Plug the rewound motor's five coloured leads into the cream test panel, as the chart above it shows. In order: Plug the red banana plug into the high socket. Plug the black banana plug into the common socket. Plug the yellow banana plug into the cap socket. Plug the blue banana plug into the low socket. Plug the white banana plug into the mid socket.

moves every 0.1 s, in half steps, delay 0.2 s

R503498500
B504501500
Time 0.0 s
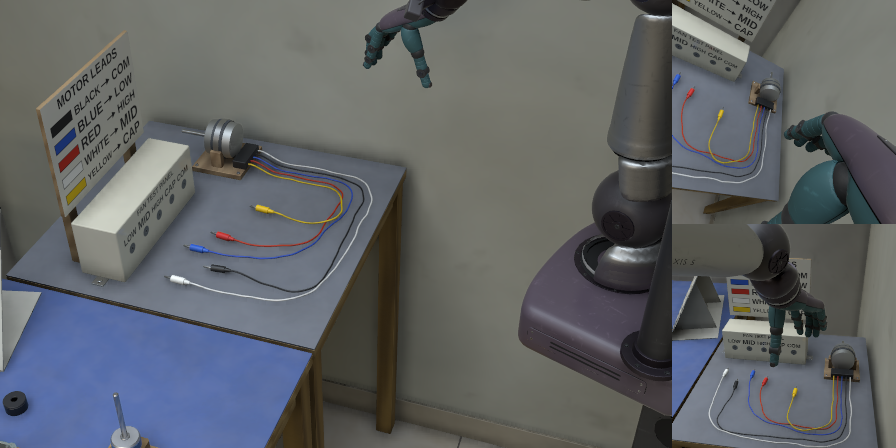C538 R522701615500600500421500562096t515488623i521606624m504606625r487607622l472604602e600624535

B515505500
B530509500
B544514500
B553516500
R496502501 B557517500
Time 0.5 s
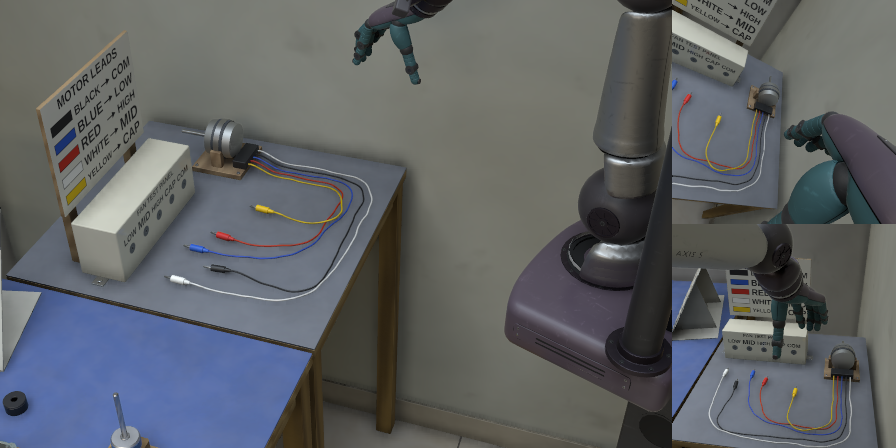C538 R513701619500600500421500562096t515488623i521606624m504606625r487607622l472604602e589624539

B554516500
B548515499
B537512499
B523507500
B509502500
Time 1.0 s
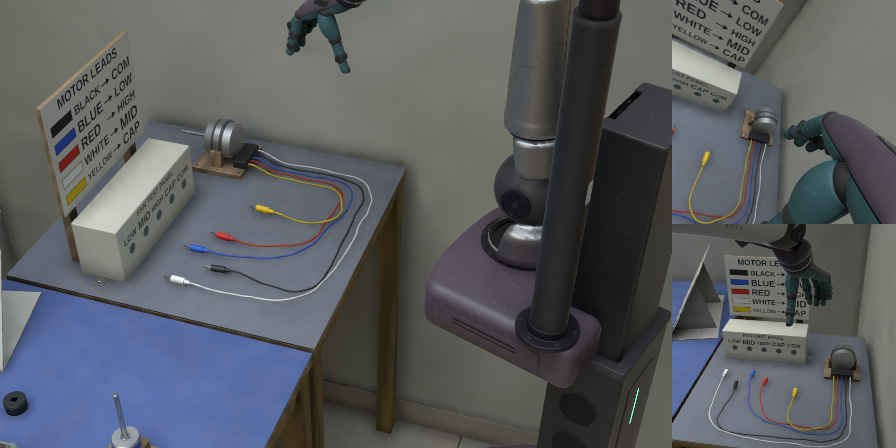C538 R485702629500600500421500562096t515488623i521606624m504606625r487607622l472604602e563624549

hold
hold
hold
hold
hold
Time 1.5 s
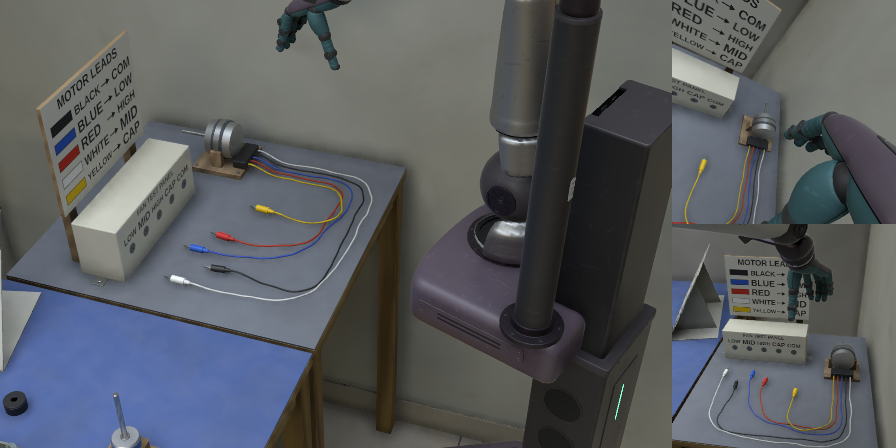C538 R484701630500600500421500562096t515488623i521606624m504606625r487607622l472604602e561624550

hold
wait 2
Rr500498500
Ri501500500m501500500r500475500l501490505
Ri502500500m502500500r501445484l504460505
Rr502440459l507438484
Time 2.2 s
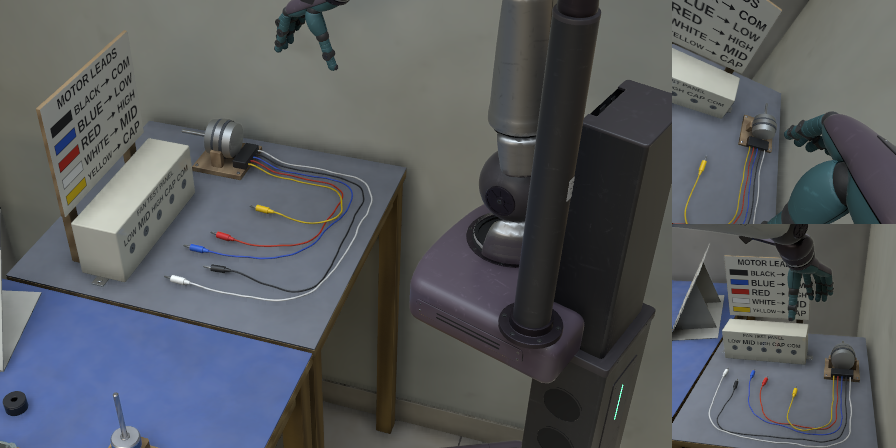C538 R483701630500600500421500562096t515488623i521606624m504606625r487605622l472604602e560624550

Ri502500500r503460446l506447457
Rr502486464l503474455
Rl500497472
Rr500500498l500500493
R499504499500502500500t500506501i500491501m500493500r500501496l500501496
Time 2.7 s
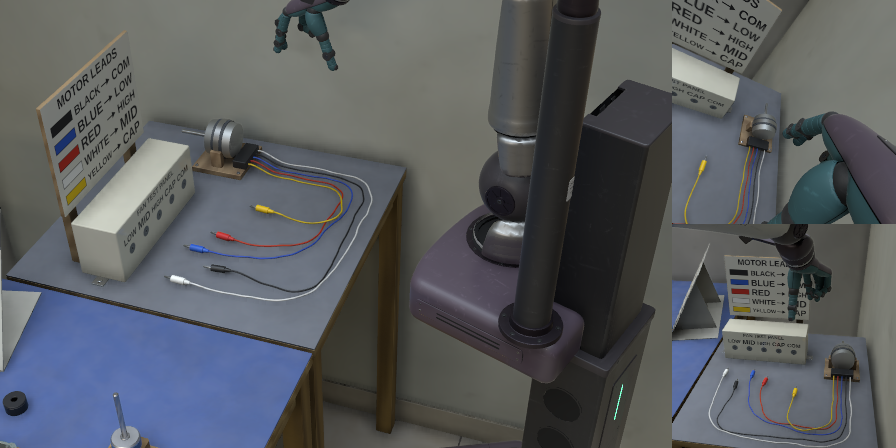C538 R483701630500600500421500562096t515488623i524605624m506606625r490540570l479538566e560624550

R489524491500514500500t500512501i500485501m500488500
R476546482500526500500t500513501i500486501m500488500r500500497
R465568472500538500500t500513500i500489500m500488500
R458580468500546503500t500512500i500489500m500488500
R454584466500550503500t500513500i500490500m500488500
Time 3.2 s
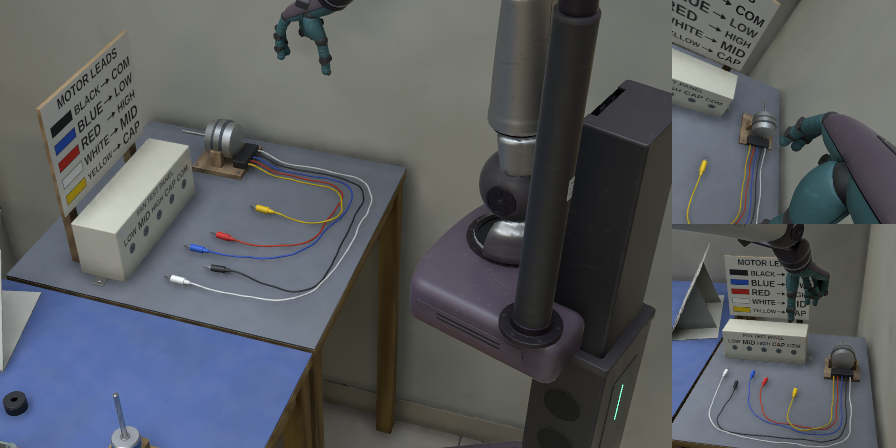C538 R481706629500600500427500568078t515500624i524591626m506594625r490540566l478539560e558624551

R453586465501550504500t500513500i500489500m501488500
R453586465500550503500t500510500i500495500m501489500
R454588466501550501500t500503500i500495500m500495500
R455588468501552501500t500502500m500496500
R455588468503552503500t500501500i500497500
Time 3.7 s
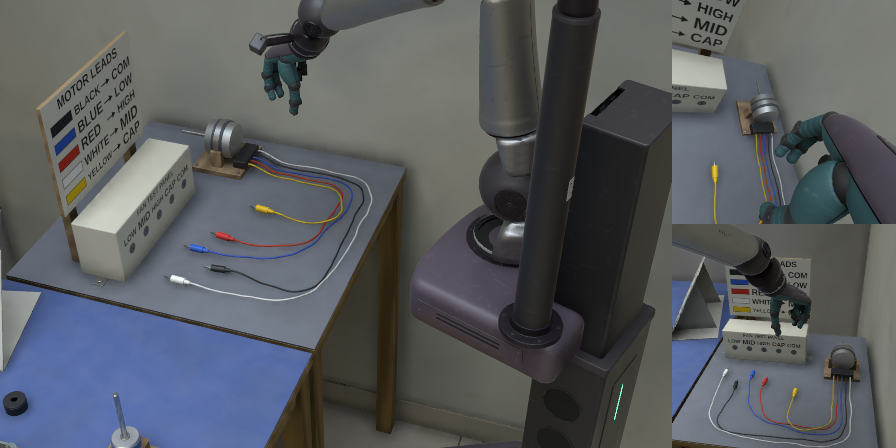C538 R472723622499600499454500589044t515518624i524577626m507576625r490540566l478539559e545627552

R455588468501552504500t501511498i499493498m500493498r500500498l501500498
R457588469501552504500t500504499i500497499m500497499r500500499l501500500
R459590469500552503500t500499500i500501500m500501500r499500500
R461592471500552503500r500500501
R464592471500550503500t500497501
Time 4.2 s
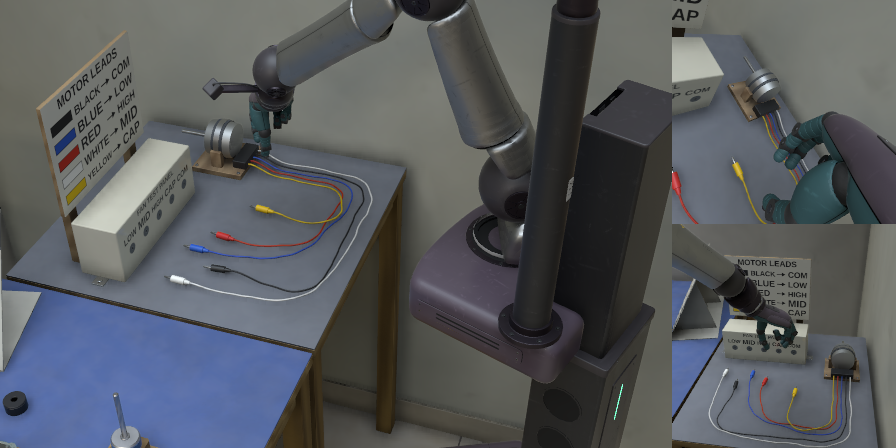C538 R462742615498600500488500599032t516524623i523570624m506571624r490540565l479539559e522635546

R465594472499550501500
R466594474500550500500
R468596475500550500500
R472590477501546501500
R477576480500540503500
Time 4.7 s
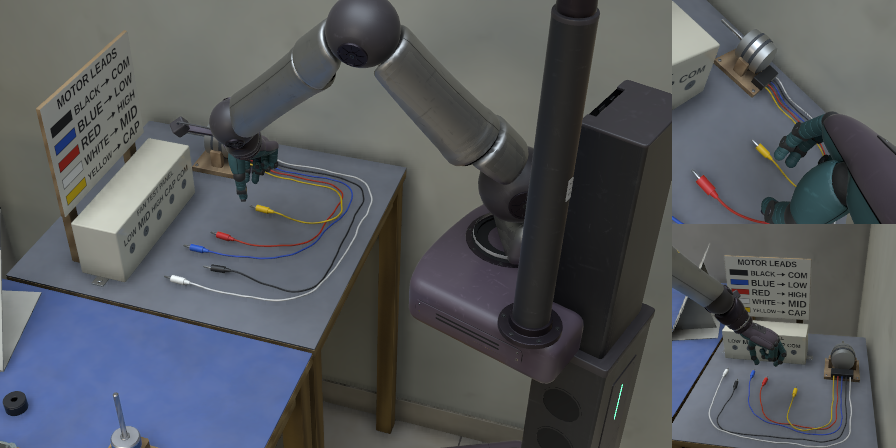C538 R454761609497600501524500597039t515520624i524574625m506574625r490540566l479539559e502651542

R485550486500526503500
R495526494499514501500
hold
hold
hold
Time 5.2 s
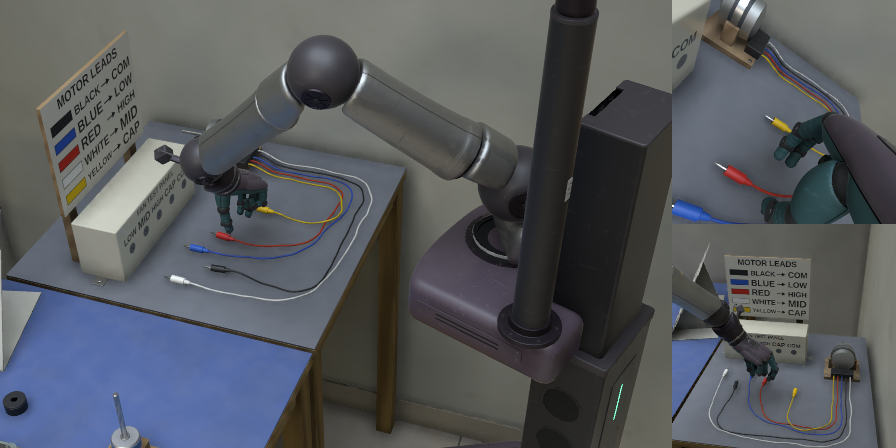C538 R450773606497600502544500590039t515520624i524574625m506574625r490540566l479539559e494661541

hold
hold
R504496502
hold
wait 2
R501500501t500502500i500499500m500499500
